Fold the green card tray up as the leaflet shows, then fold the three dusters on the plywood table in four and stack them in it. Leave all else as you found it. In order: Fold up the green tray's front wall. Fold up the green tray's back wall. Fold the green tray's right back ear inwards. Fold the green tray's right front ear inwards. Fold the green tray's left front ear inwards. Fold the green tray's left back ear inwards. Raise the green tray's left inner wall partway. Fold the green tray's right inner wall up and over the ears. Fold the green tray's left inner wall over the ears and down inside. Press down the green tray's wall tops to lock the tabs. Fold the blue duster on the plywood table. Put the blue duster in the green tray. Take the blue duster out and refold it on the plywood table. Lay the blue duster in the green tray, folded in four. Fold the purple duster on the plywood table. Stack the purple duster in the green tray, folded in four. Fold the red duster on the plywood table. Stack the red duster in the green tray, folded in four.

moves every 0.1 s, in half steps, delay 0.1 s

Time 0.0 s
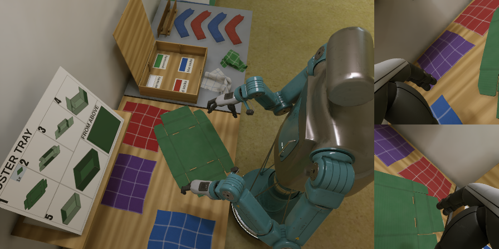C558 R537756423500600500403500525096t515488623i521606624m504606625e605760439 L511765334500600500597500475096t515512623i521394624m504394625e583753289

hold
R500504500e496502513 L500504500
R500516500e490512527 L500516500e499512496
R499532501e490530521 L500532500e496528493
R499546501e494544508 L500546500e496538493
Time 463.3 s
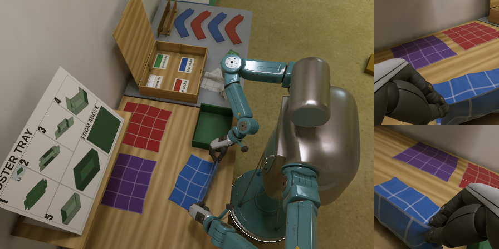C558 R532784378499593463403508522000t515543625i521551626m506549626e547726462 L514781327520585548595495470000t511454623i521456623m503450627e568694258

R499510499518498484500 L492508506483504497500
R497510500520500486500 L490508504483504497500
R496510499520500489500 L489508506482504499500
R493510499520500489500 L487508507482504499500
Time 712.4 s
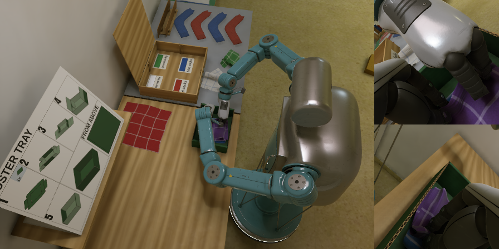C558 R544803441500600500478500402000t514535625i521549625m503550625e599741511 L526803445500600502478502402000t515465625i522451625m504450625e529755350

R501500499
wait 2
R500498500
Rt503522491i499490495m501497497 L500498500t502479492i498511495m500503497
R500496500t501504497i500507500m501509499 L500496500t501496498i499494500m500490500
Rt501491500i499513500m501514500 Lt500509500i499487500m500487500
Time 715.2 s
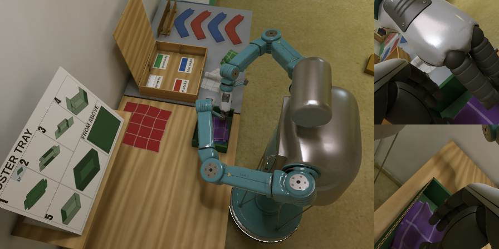C558 R544787441500600500478500402029t515525624i521569625m504569625e599734513 L526787445500600502478502402029t515475624i521431625m504431625e526748350

hold
hold
hold
R484492504499514501500t500494500i500506500m500506500 L483494483500486500500t500506500i500495500m500494500
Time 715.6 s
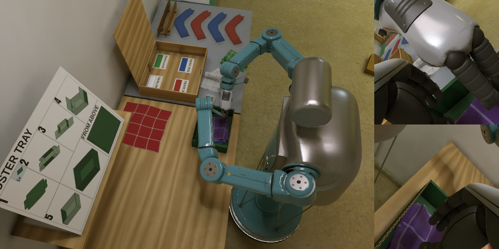C558 R544784441500600500478500402029t515525624i521569625m504569625e599733513 L526784445500600502478502402029t515475624i521431625m504431625e525747351

R470486510499528501500t500491500i500509500m500508500 L467488465500472500500t500509500i500492500m500491500
R462486513500534500500 L460488458500466500500
R460488511499536499500m500504500 L459490459500466500500
R459490513499536501500 L459492462499466499500
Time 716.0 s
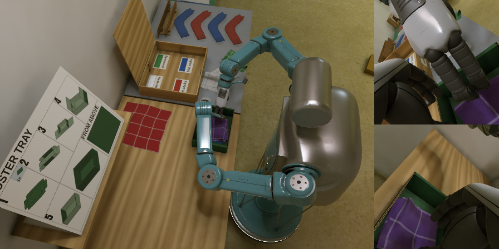C558 R538782443500600499460499409045t515517624i521577625m504577625e600732513 L520782438500600503497502400045t515483624i521423625m504423625e523747344

R458492511499536501500 L458492463499466499500e490492462
R456496510499536501500 L458494463500466500500
R455498511500536500500e484494496 L455496463500466500500
R452500511501536501500 L455500463500466500500
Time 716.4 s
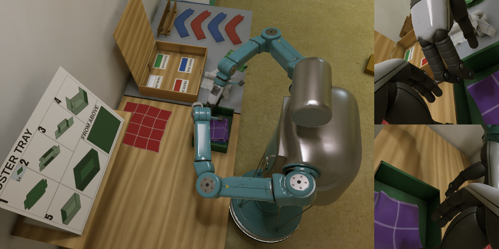C558 R529780445499600498437498422047t515516624i521578625m504578625e598732513 L510780430500600502522502403046t515484624i521423625m504422625e521746336

R449502511501534501500 L455502463499468501500
R446504509500534500500 L453504465499468501500
R445504507500536500500 L450504465499466499500
R443504506501536501500 L452506466500466500500
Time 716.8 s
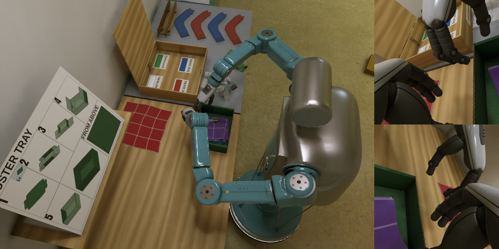C558 R518781448499600499419499441047t515516624i521578625m504578625e593732511 L500781423499600502545502411046t515484624i521423625m504422625e521746330

R442506507500536503500 L449506466500466500500
R442508507499536501500 L450508468500466500500
R441508506500536500500 L449508469500466500500
R439508504501534501500 L448510470499466501500
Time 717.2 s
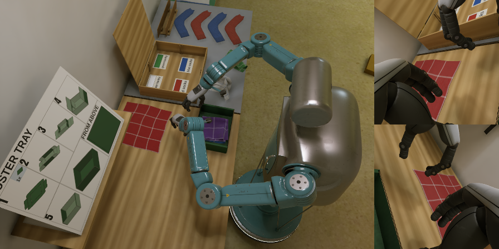C558 R506782449499600499406498465047t515516624i521578625m504578625e585735507 L490782416499600502566502425046t515484624i521423625m504422625e521747326

R441510503501534501500e458504472 L448512473499466501500
R443512506501536501500 L452512477500466500500
R443510506501536501500 L450512479500468500500
R445514504500530500500 L450514482499472501500e500494511
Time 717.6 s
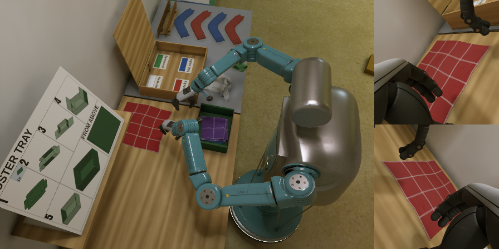C558 R493784451498600500401498490047t515516624i521578625m504578625e576736501 L479785410499600501583501444046t515484624i521423625m504422625e521748326

R445518504500524500500 L452518486499476501500e500494514
R446524503501522501500 L452524489501480501500e500498517
R446530503501520501500 L450530490501482501500
R445536502501518501500 L448536490500480500500
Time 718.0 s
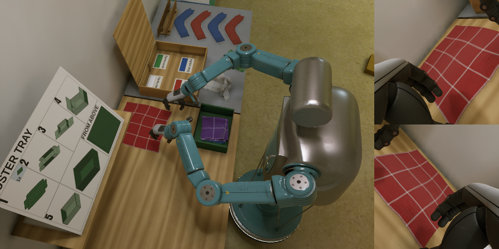C558 R483788451499600500400499506047t515516624i521578625m504578625e568738493 L470788408499600501590501457047t515484624i521423625m504422625e521747329

R445540502500518503500 L450540493500480500500
R446544500500518503500 L450542496499482501500
R451542502500518500500 L455540497500484503500
R469526500 L470526499500490503500
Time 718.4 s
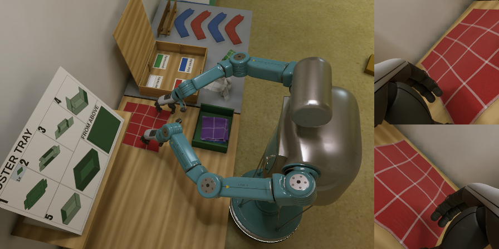C558 R470797452498600500402498522047t515516624i521578625m504578625e560742482 L458797406499600500596501472047t515484624i521423625m504422625e522748337

R489508500501504501500
R500500500
hold
hold
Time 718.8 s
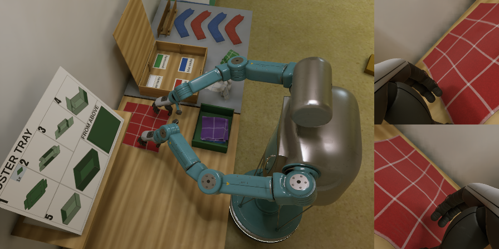C558 R467799452498600501403498525047t515516624i521578625m504578625e558743477 L455799406498600500597502475047t515484624i521423625m504422625e523748340

B504499500
B516496500
B531492500
B540490500
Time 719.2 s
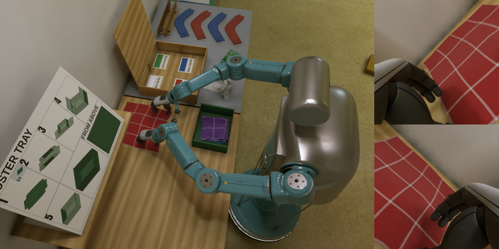C558 R464799454498600501403497525047t515516624i521578625m504578625e555743478 L451799408498600501597503475047t515484624i521423625m504422625e520748341

B540490500
B531492500
B515496500
hold
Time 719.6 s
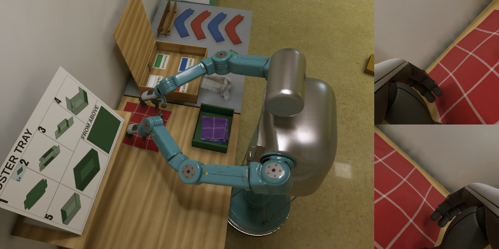C558 R450800462498600501403498525047t515516624i521578625m504578625e541743486 L437800415498600500597502475047t515484624i521423625m504422625e505748349

hold
hold
hold
hold
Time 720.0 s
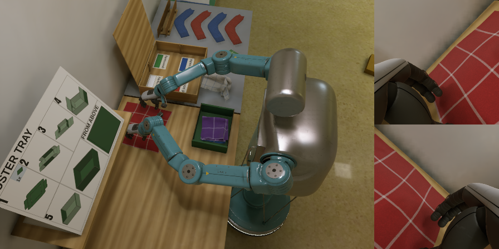C558 R449799462498600501403498525047t515516624i521578625m504578625e540743487 L437800416498600500597502475047t515484624i521423625m504422625e505748350

hold
hold
hold
R493508501 L494508503
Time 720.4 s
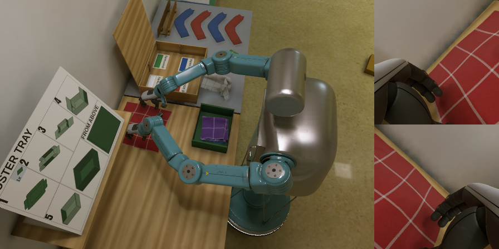C558 R449799462498600501403498525047t515516624i521578625m504578625e540743487 L437800416498600500597502475047t515484624i521423625m504422625e505748350

R489514503 L489514503
R484518504 L487516504
R486516506 L487516504
R486516503 L487516504
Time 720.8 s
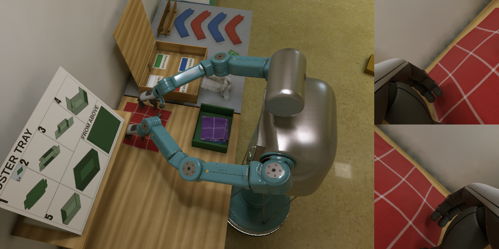C558 R447802462498600501403498525047t515516624i521578625m504578625e539744484 L435802416498600500597502474047t515484624i521423625m504422625e505748352

R484518504 L486516506
R483518503 L486516506
R484516504 L487516504500498500500
R492510503
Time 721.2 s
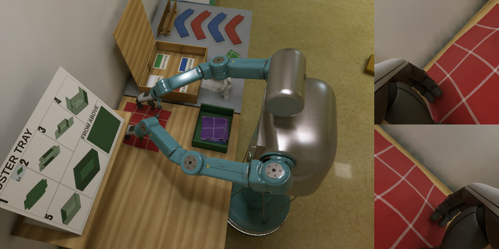C558 R444806463498600501403498525047t515516624i521578625m504578625e537745479 L432806417498600500597502475047t515484624i521423625m504422625e507747358

L497502500
hold
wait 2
R500504500 L500506500
R499510499 L500510500
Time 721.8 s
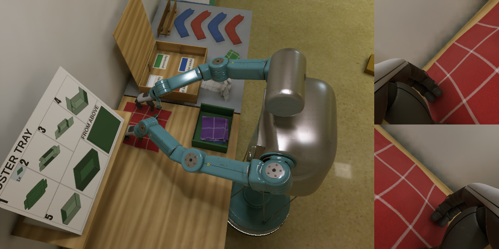C558 R443807464498600501403498525047t515516624i521578625m504578625e536745478 L431807417498600500597502475047t515484624i521423625m504422625e507746360

R499512499 L499512501
R499510501 L499510501e500494506
R499506501 L500506500e499494501
R500506500
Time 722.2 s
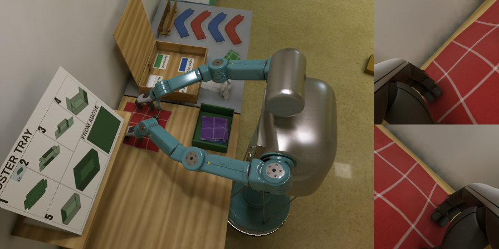C558 R443808463498600501403498525047t515516624i521578625m504578625e536746476 L431808418498600500597502475047t515484624i521423625m504422625e508746362

hold
hold
Rt500504501i500497500m500497500 Lt500496500i500503500m500502500
R500506503500500500500t500509500i500492500m500491500 Lt500491500i500508500m500508500
Rt500502500i500497500m500497500 Lt500488500i500511500m500511500
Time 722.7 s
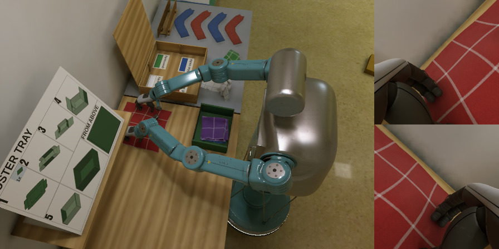C558 R443808463498600501403498525046t515516624i521577625m504577625e536746476 L431808418498600500597502475046t515484624i521423625m504422625e508746362

Rt501513498i500493499m500497499 Lt500496500i500501500m500501500
R499506501t502523495i500487497m500494498 Lt501488497i500507498m500502499
Rt500503500i500495500m500495500 Lt500498500i500503500m500504500
Rt500499501i500498501 Lt500498500m500504500
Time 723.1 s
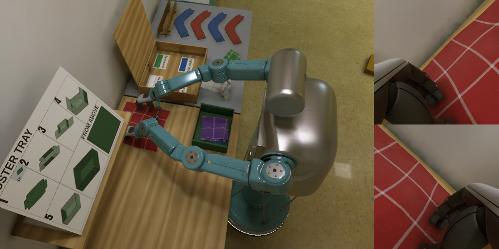C558 R443809463498600500403498525026t515528623i521567624m504571625e536746476 L432809418498600500597502475030t515475624i521431625m504429625e508746362

Ri500504501m500502501 Lt500501501m500504501
Rt501508498i500495498m500498499 Lt501493499i500505499m500502500
Rt502518495i500488496m500494498 Lt502484495i500511496m500505498
Rt502519494i500487496 Lt502481494i500513496m500506497
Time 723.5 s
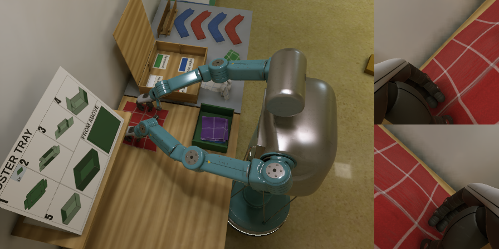C558 R443809463498600500403498525023t515529623i521566625m504569625e536746476 L431809418498600501597502475023t515472624i521434625m504433625e508746362

Rt501511496i500493498 Lt501490497i500506498m500504499
Rt500501500i500498500m500498500 Lt499501501i500499501m500501501
Rt499496502i500501501m500500501 Lt499504502i500498501m500499501
Rt499493503i500502502 Lt499505502m500499501
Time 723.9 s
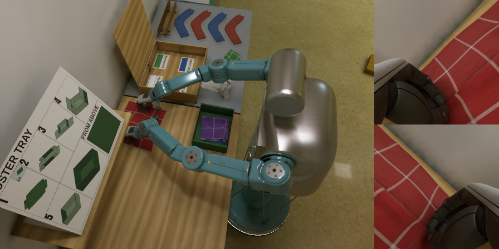C558 R443809463498600501403498525000t517544619i521557622m504562623e536746476 L431809417498600500597502475003t517459620i521443623m504439623e508746362

Rt499493503 Lt499505502i500498501
Rt499494502i500502501m500501501 Lt499504501
Rt499495502i500502501 Lt500504501i500498501m500499501
Rt499495502 Lt500504501i500498501
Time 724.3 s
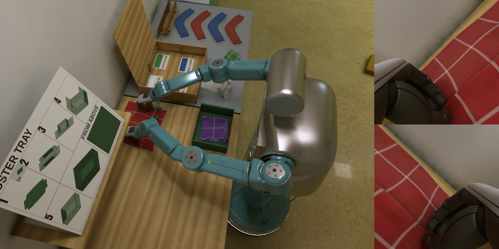C558 R443809464498600501403498525007t516539622i521558624m504562624e536746476 L431809417498600500597502475008t516463622i521442624m504438624e508746362

Ri500502501 Lm500499501
Lt500503501
Rt500496501
Li500499501
hold
Le496488499
hold
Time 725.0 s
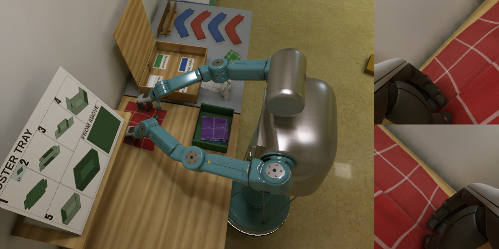C558 R443809464498600501403498525011t516536623i521560625m504563625e536746476 L431809418498600500597502475013t515467624i521440625m504438625e508746362

Le492480500
hold
Le494480503
Le494478506
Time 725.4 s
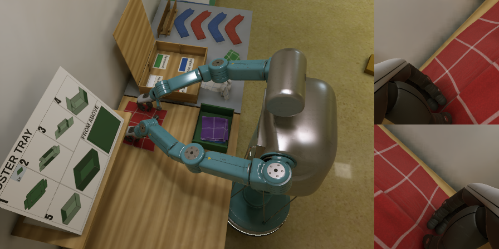C558 R443809464498600501403498525011t516536623i521560625m504563625e536746476 L431809418498600500597502475013t515468624i521440625m504438625e506742362

Le496478507
L500504500
Le500484508
Le500480511
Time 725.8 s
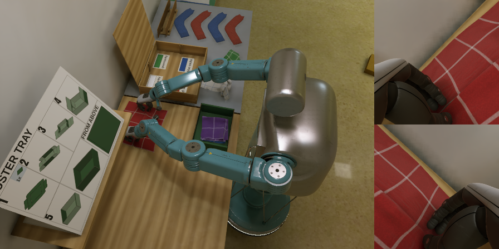C558 R443809464498600501403498525011t516536623i521560625m504563625e536746476 L431809418498600501597502475013t515468624i521440625m504438625e505738363

Le500482511
Le500486511
Rt499495501i500503500m500502500 Lt500502500i500497500m500498500
R501504501499500499500t499490502i500508501m500506501 L497504500t500507501i500492501m500494501
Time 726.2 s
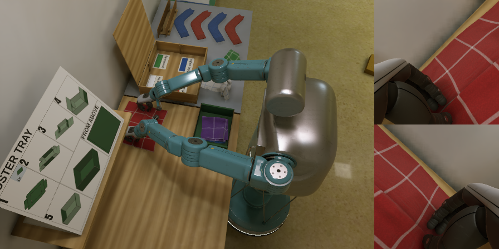C558 R443809464498600501403498525011t516536623i521560625m504563625e536746476 L431809417498600500597502475014t516468624i521440625m504438625e505734365

R503504500499500496500t499485502i500512501m500509501 L496504501500500497500t499511501i500487501m500490501
Rt499485501i500511500m500509500 L497504503499500496500t499512500i500488500m500490500
R503506500500500497500t499485501i500510500 L497504503t500510500i500489500m500491500
R500506500500500497500t500490500i500507500m500504500 L497504500499502496500t500507500i501491500m500493500
